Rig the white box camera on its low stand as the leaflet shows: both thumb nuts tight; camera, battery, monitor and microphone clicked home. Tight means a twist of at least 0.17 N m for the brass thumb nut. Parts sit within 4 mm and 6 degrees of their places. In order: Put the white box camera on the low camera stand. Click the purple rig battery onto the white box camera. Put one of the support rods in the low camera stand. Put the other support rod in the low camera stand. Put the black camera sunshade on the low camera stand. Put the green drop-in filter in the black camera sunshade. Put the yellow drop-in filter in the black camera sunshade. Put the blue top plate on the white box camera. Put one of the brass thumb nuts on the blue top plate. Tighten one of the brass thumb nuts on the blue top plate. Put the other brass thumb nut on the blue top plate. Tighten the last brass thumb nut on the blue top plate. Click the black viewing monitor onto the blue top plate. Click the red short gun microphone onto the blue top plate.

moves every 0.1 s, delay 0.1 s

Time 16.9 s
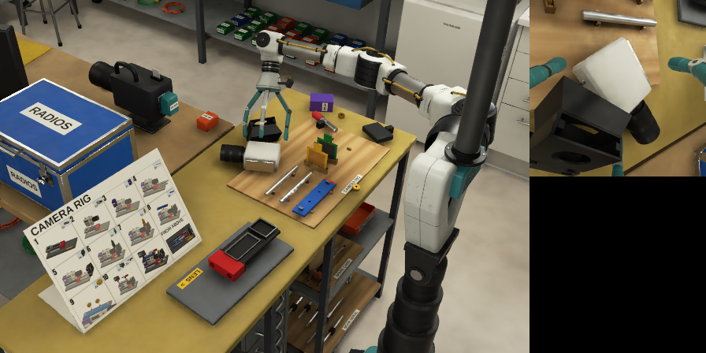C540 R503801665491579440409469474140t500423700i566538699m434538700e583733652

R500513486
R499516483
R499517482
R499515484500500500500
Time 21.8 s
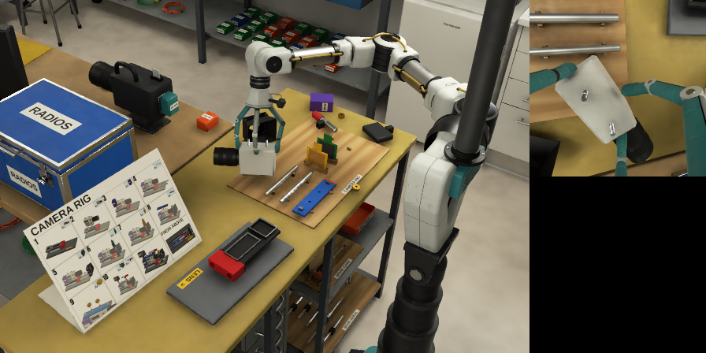C540 R498790629496596472407486465082t500436699i510506693m446539700e593721657

hold
hold
Rm535459494
hold
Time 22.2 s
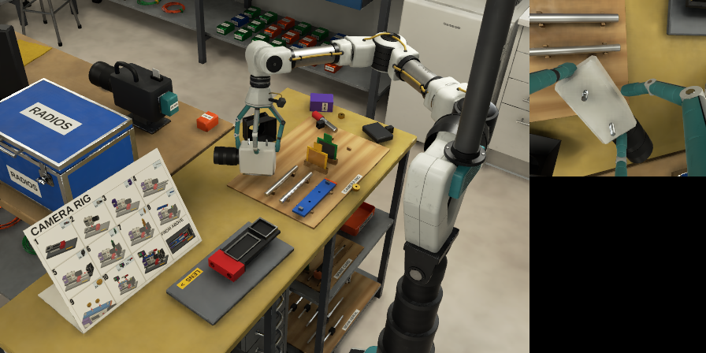C540 R498790629496596472407486465082t500436699i510506693m445538700e593721657

hold
R501495497
R501494496t501534498m534458494
hold
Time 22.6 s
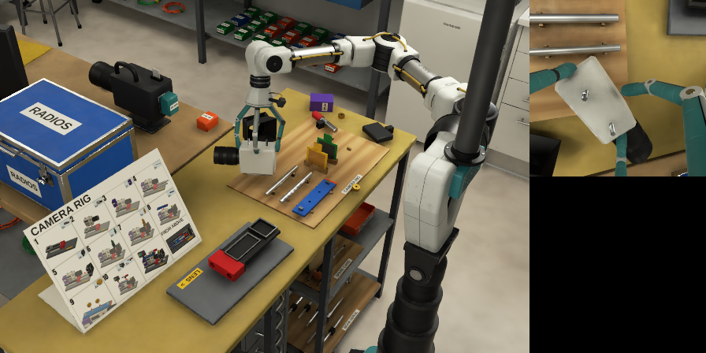C540 R498790629496596472407486465082t500436699i510506693m445538700e593721658

hold
hold
R501496497t501534498m533458494
R501495492502498501500
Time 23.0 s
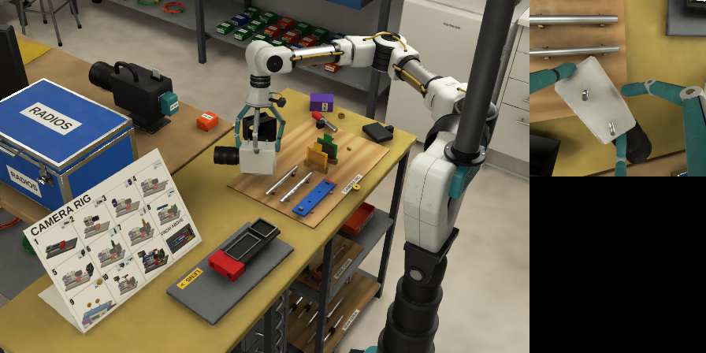C540 R498790629496596472407486465082t500436699i510506693m444538700e593721658

R500494484503496502500
R499492471503492502500e494494497
R499489457504488503500
R498486445505483504500
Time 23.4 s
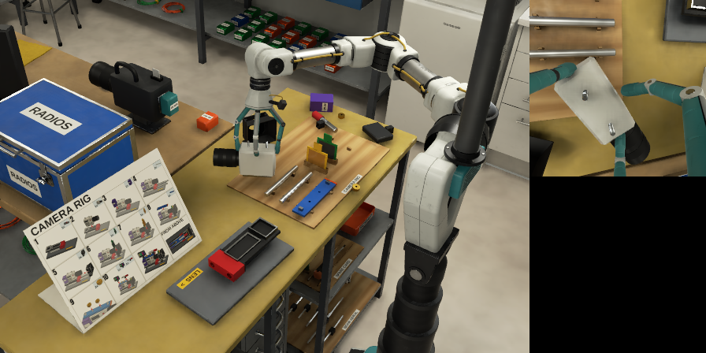C540 R498789622497596474410486459083t500436699i510506693m443537700e591720657

R498483436505480504500
R498480433506478504500t501534498m533458494
R498478431506477504500e472486483
R498477431506477504500e470487481
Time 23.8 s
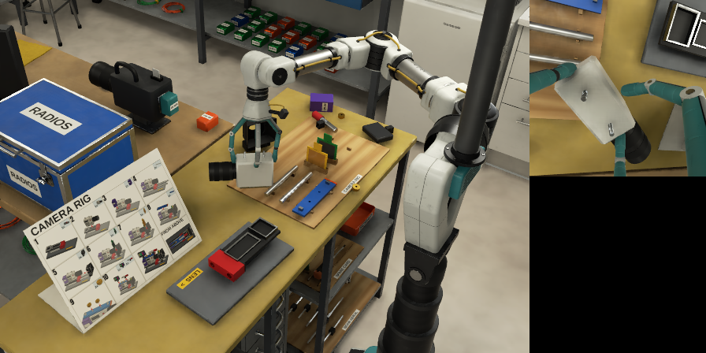C540 R497784602499598479422486439083t500436699i510506693m443537700e583717652

R499476431505476504500e467483477
R499476431505476504500e466484474
R499476431505476503500e464484470
R498476431506476503500e463483466
